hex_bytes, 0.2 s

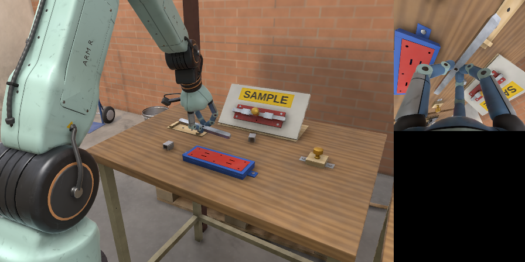R 5 379 860, 20 94 29, 53 -35 77, 6, tips 0 -18 146, 2 5 144, -8 5 143. Base. Camera 456, -2 42 91, 100 5 0

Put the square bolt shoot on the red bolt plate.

6126C7799A037F1817DC5800800800800800800800800800800800800
